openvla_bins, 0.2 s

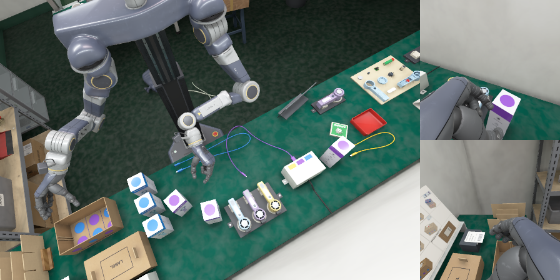R -509 236 757, 34 88 32, -92 38 -6, 93, tips 15 -7 124, 21 101 125, 3 100 125, -13 101 122, -27 98 106. L -39 156 905, -19 91 36, -88 -32 36, 20, tips 15 -21 124, 15 -69 126, 6 -44 74, -10 -40 66, -22 -39 59. Base. Camera 1111, -12 -43 -90

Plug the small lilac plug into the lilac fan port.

128 128 128 128 128 128 247 128 128 128 128 128 128 128 128 128 128 128 128 128 128 128 143 127 142 124 119 100 32 129 127 127 130 134 126 128 128 128 128 127 127 128 128 128 128 128 128
